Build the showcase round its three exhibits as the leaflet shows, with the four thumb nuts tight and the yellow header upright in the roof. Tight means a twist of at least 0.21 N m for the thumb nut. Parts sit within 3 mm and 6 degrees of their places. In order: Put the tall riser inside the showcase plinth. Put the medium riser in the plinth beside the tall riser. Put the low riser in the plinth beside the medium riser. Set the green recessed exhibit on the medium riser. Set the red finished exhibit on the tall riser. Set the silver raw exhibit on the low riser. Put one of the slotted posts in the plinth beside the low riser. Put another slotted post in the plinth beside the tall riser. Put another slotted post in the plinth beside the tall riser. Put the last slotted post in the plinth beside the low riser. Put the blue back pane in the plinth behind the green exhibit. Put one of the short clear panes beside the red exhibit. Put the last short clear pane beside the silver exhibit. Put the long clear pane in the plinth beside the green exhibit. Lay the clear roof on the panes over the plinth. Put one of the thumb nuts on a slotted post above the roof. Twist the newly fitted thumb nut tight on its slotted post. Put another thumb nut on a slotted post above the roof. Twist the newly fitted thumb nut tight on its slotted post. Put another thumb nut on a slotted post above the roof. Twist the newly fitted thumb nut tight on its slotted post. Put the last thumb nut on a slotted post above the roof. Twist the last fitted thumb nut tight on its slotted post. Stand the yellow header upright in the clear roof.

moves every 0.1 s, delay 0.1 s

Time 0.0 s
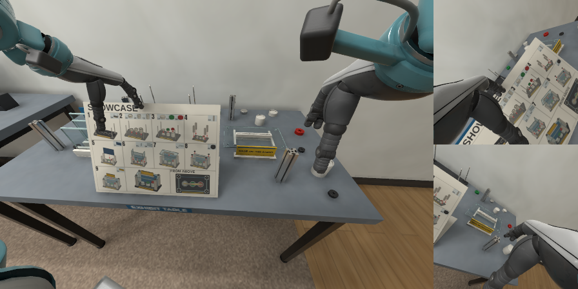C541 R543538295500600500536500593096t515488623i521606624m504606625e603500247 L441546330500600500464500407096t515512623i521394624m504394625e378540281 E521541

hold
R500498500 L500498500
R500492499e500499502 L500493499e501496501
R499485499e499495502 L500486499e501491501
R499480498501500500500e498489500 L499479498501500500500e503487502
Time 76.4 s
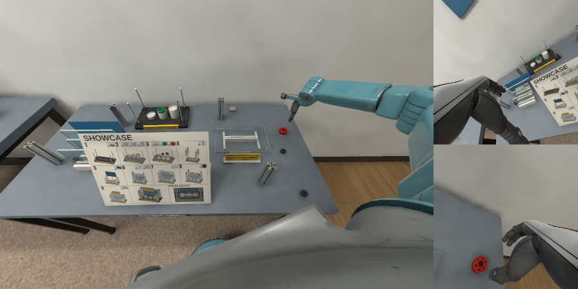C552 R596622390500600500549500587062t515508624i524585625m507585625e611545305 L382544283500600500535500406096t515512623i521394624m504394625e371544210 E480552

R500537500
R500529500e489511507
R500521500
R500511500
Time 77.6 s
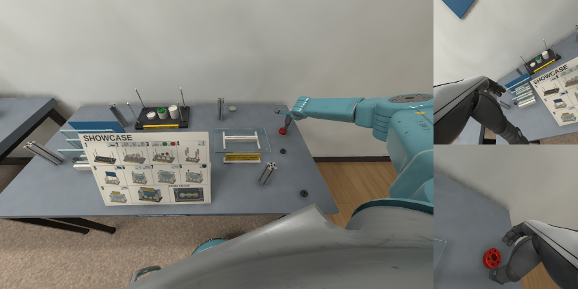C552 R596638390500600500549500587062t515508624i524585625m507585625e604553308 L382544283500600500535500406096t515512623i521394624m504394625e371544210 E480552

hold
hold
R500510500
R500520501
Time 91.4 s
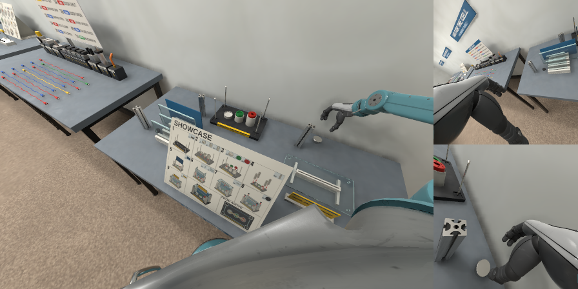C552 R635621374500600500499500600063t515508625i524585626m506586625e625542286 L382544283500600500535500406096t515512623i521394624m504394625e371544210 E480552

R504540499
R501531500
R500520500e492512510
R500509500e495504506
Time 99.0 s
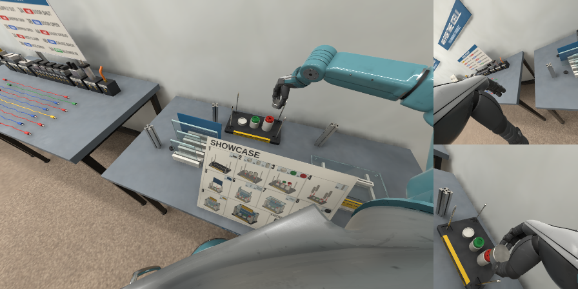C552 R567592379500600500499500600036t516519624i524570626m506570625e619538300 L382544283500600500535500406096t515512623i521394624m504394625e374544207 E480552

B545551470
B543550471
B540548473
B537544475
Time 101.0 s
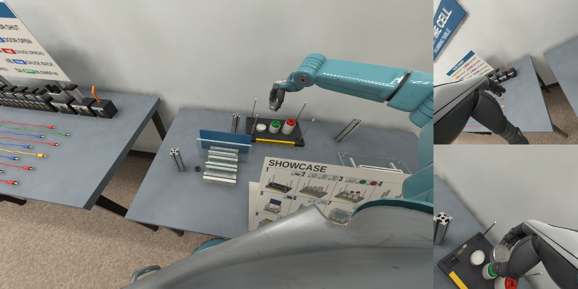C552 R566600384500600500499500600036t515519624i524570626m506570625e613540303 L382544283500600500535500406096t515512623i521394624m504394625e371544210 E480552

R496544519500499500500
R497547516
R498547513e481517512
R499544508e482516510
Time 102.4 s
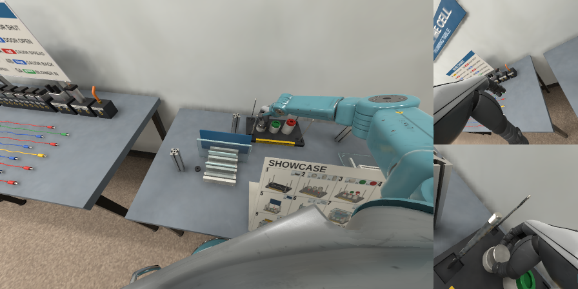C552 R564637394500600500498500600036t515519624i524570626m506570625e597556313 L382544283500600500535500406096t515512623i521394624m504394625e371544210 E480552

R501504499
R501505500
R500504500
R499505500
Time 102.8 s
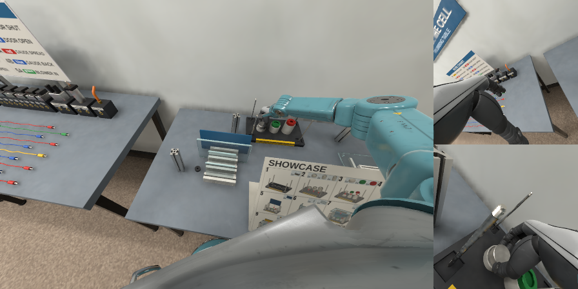C552 R564639393500600500498500600036t515519624i524570626m506570625e597556313 L382544283500600500535500406096t515512623i521394624m504394625e371544210 E480552

R500505500
R500505500
hold
hold
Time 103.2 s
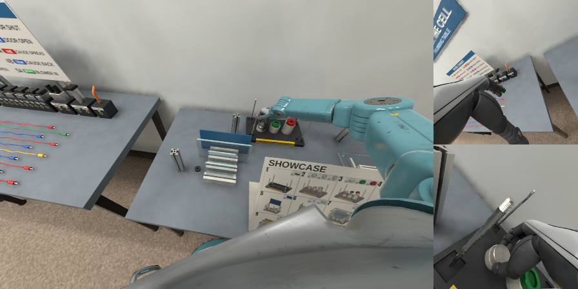C552 R564640394500600500498500600038t515518624i524570626m506571625e596557313 L382544283500600500535500406096t515512623i521394624m504394625e371544210 E480552

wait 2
Rt501514497i499493498m499494498
Rt501500500i500499500m500499500
Rt500499500i500501500m500501500
Rt500499500i500502500m501502500
Rt500499500i500503500m500503500
Rt500498500i500503500m500503500
Rt500493500i500510500m500508500
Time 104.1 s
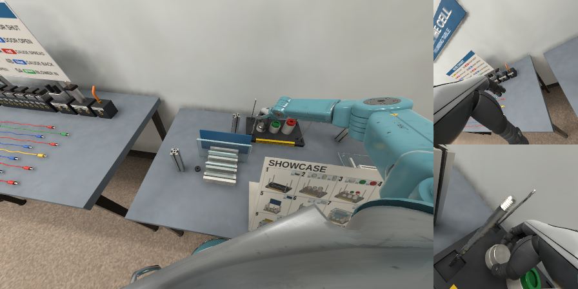C552 R564640393500600500498500600042t515516624i525573626m506573625e596557313 L382544283500600500535500406096t515512623i521394624m504394625e371544210 E480552

Rt500491500i499513500m500512500
Rt500494500i499510500
hold
hold
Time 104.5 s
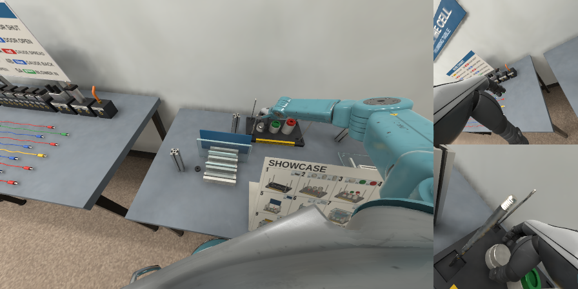C552 R564640393500600500498500600061t515508624i524585626m506585625e596557313 L382544283500600500535500406096t515512623i521394624m504394625e371544210 E480552

hold
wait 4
R500493500
R500482500
R500468500
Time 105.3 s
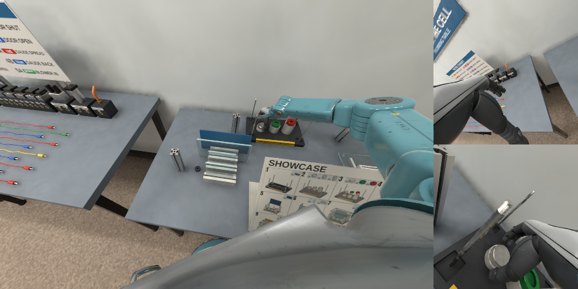C552 R564638393500600500498500600062t515508624i524585626m506585625e596557313 L382544283500600500535500406096t515512623i521394624m504394625e371544210 E480552

R501456500
R499449499e515475496
R495446497
R487448492
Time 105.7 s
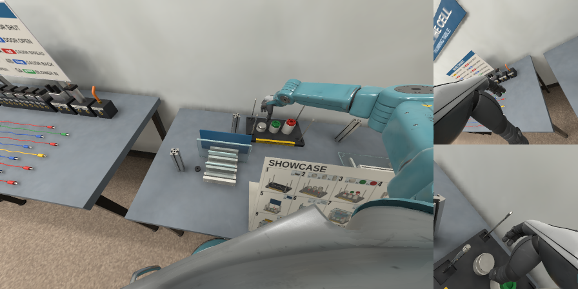C552 R564619393500600500498500600062t515508624i524585626m506586625e602549311 L382544283500600500535500406096t515512623i521394624m504394625e371544210 E480552

R477453486
R466465480
R457479475
R452492472500501500500e488497509
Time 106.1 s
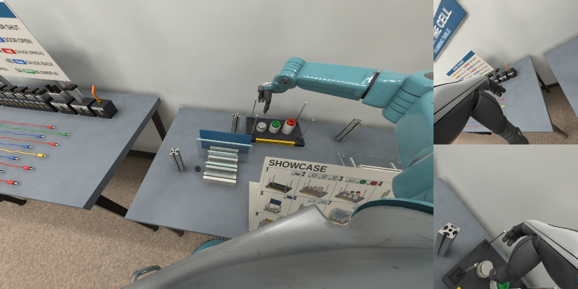C552 R553602386500600500498500600062t515508624i524585626m506586625e605542310 L382544283500600500535500406096t515512623i521394624m504394625e371544210 E480552

R451499471e483498512
R451502470
R451504470499500500500
R451504471
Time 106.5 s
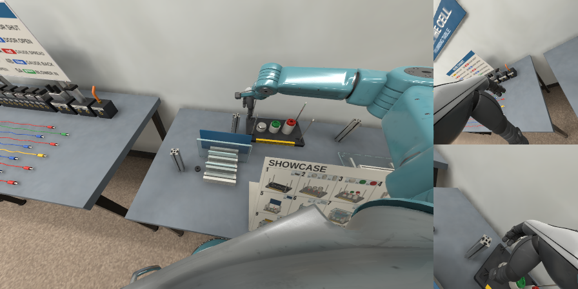C552 R533601374500600501499499600062t515508624i524585626m506586625e599542314 L382544283500600500535500406096t515512623i521394624m504394625e371544210 E480552

R451504471e468504516
R451503470500501500500e463502516
R451503470
R451503470
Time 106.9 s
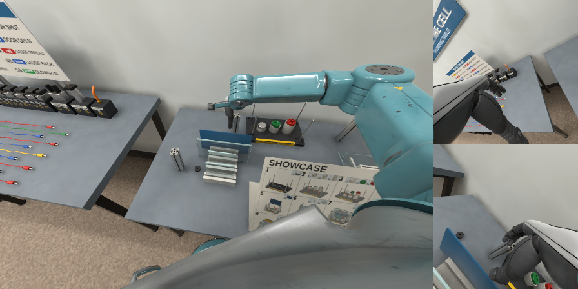C552 R512603361500600501500499600062t515508624i524585626m506586625e586544320 L382544283500600500535500406096t515512623i521394624m504394625e371544210 E480552

R451504470
R451503471e453505508
R451503471e450504505
R451503471500501500500e449505501
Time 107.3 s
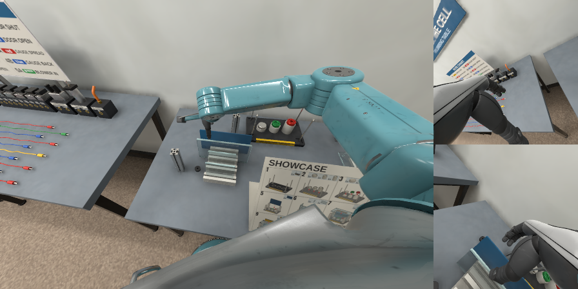C552 R492604349500600500500500600062t515508624i524585626m506586625e567546325 L382544283500600500535500406096t515512623i521394624m504394625e371544210 E480552

R451504470e448507497
R452503471e450506493
R455503473e454506491
R462502477e461504490
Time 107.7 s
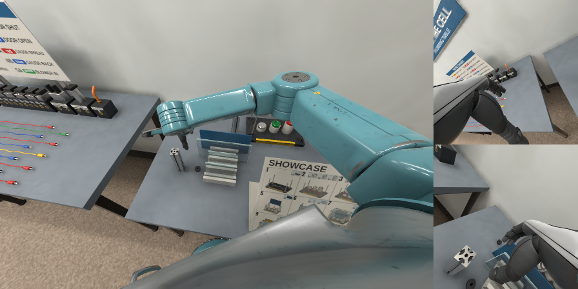C552 R472605337500600500501500600062t515508624i524585626m506586625e546549324 L382544283500600500535500406096t515512623i521394624m504394625e371544210 E480552

R471502482
R482501489
R492501495
hold
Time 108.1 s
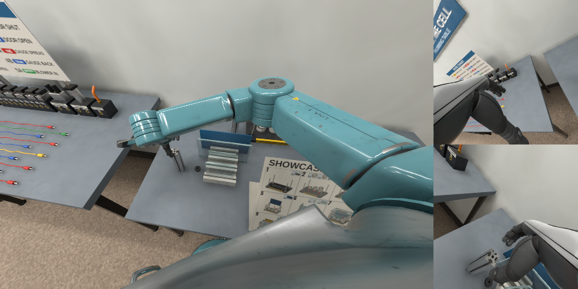C552 R461606330500600500501500600062t515508624i524585626m506586625e532550320 L382544283500600500535500406096t515512623i521394624m504394625e371544210 E480552

hold
hold
hold
R500509500t500506500i500497500m500495500
R499518501
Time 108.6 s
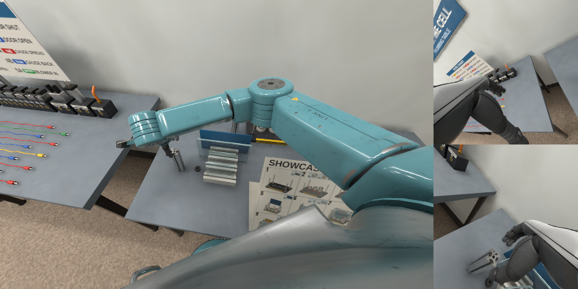C552 R461606330500600500501500600062t515508624i524585626m506585625e532551320 L382544283500600500535500406096t515512623i521394624m504394625e371544210 E480552

R499524501t500506500i500497500m500495500
R499524500i500496500m500496500
R500521500t500502500i500496500
R500516500t500506499m500497499
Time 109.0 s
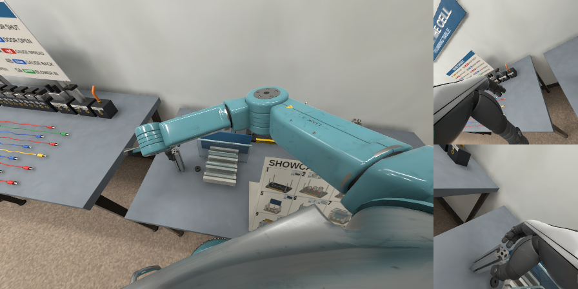C552 R460616330500600500501500600051t515514624i524581626m506579625e531555318 L382544283500600500535500406096t515512623i521394624m504394625e371544210 E480552

R500509500t500501500m500499500
hold
hold
R500500500m500501500
hold
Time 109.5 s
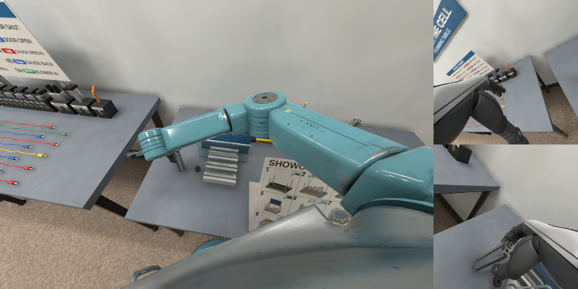C552 R460619330500600500501500600048t515516624i524579626m506578625e531558317 L382544283500600500535500406096t515512623i521394624m504394625e371544210 E480552

hold
Rt500505500i500495500m500495500
Rm500495500
Ri500494500m500495500
Rt500504500i500493499m500495500
Rt500504500i500494499m500495500
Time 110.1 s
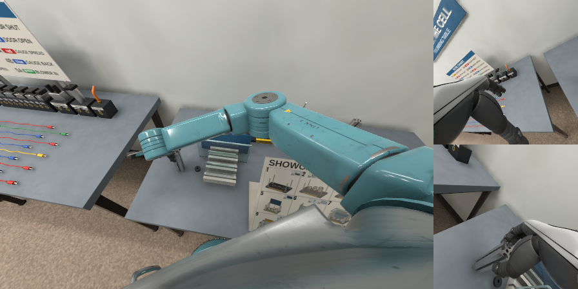C552 R460619330500600500501500600039t515520624i524574626m506574625e531558317 L382544283500600500535500406096t515512623i521394624m504394625e371544210 E480552

Rt500504500i500494500m500495500
Rt500504500i500496500m500495500
Rt500504500i500496500m500495500
Rt500501500i500499500m500495500
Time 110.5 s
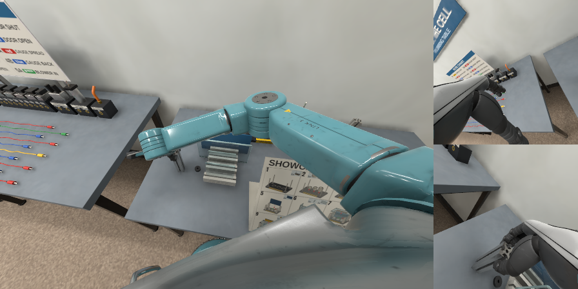C552 R460619330500600500501500600028t515524624i524567626m506568625e531558317 L382544283500600500535500406096t515512623i521394624m504394625e371544210 E480552

Rt500506498i500497499m500498499
Rt502521494i499491497m500492496
Rt503533488i498484495m499487494
Rt504535486i498483494m499484493
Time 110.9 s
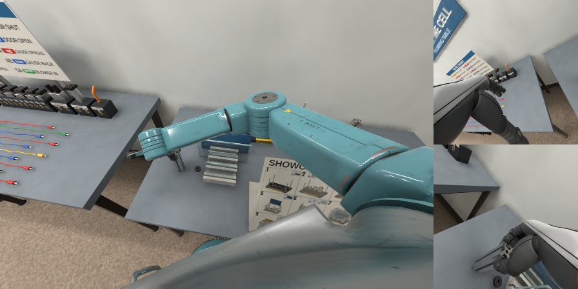C552 R461619330500600500501500600025t515526624i524566625m507566625e531558317 L382544283500600500535500406096t515512623i521394624m504394625e371544210 E480552

Ri498482494m499483493
hold
Ri497482494
hold
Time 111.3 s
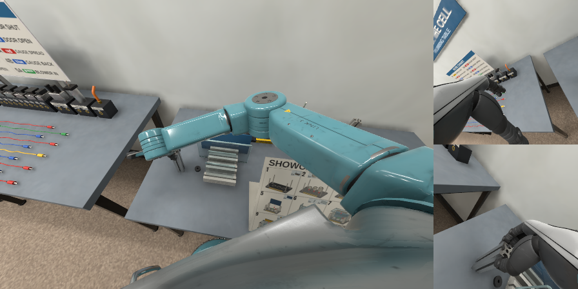C552 R460619330500600500501500600023t516527624i525565625m507566625e531558317 L382544283500600500535500406096t515512623i521394624m504394625e371544210 E480552

R500498500
R500488500e500490503
R500475500
R500462500
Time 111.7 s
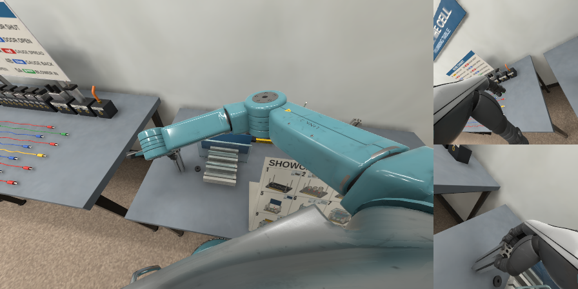C552 R461618330500600500501500600023t516527624i524565625m507566625e531557318 L382544283500600500535500406096t515512623i521394624m504394625e371544210 E480552

R500453501
R502447503e504472506
R506447505e506471506
R514450512e516472508
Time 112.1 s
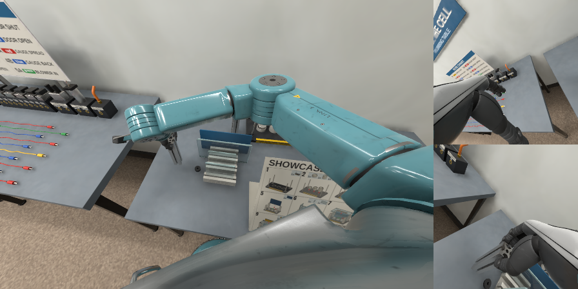C552 R461599330500600500501500600023t516528624i524565625m507566625e532547320 L382544283500600500534500406096t515512623i521394624m504394625e371544210 E480552

R522455519e524468509
R531465526499501500500e533468509
R536475531499502500500e536477507
R540485534500503500500
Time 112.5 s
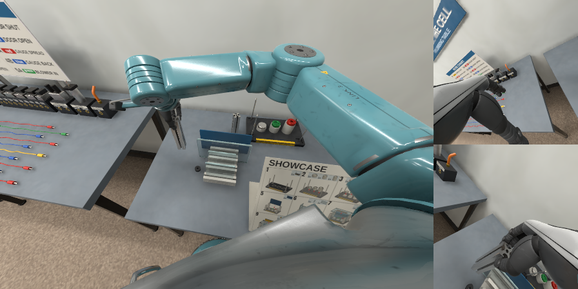C552 R471580339500600500502500600023t516527624i524565625m507566625e546533324 L382544283500600500534500406096t515512623i521394624m504394625e371544210 E480552

R541490536
R542494536500502499500
R542494536500502499500
R542493536500502500500e536498498
